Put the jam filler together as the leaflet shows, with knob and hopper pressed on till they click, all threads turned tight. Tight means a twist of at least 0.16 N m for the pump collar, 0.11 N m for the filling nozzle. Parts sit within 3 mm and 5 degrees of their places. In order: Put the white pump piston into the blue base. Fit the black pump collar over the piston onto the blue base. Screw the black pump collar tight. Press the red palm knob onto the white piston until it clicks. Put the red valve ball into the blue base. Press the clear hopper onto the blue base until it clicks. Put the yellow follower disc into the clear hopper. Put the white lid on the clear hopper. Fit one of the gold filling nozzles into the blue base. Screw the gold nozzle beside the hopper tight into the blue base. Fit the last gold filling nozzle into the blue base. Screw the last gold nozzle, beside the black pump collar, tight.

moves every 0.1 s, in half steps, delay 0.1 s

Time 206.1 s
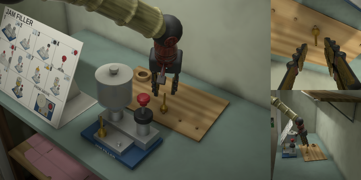C538 R524674474506594534402500518040e439556406

R499550506
R501560512
R501560514
R501550516
R498536512
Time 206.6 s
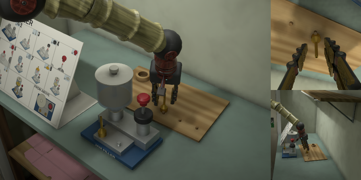C538 R524687476505594534402499518040e441567409

R498522508
R499510502
hold
hold
R498494499500502500479
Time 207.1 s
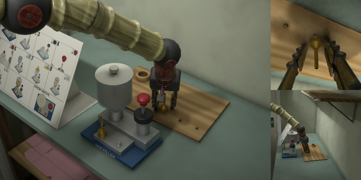C538 R525694479506594534402500518040e442573410

hold
hold
hold
hold
hold
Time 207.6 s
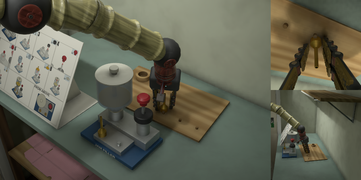C538 R525694479506594534402499519025e441573410

hold
hold
R497494496501500498494
hold
hold
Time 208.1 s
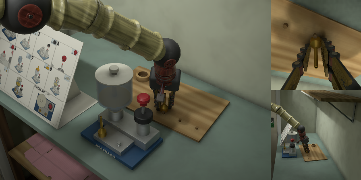C538 R525694479506594534402500519024e441573410

hold
R497498496
hold
hold
hold
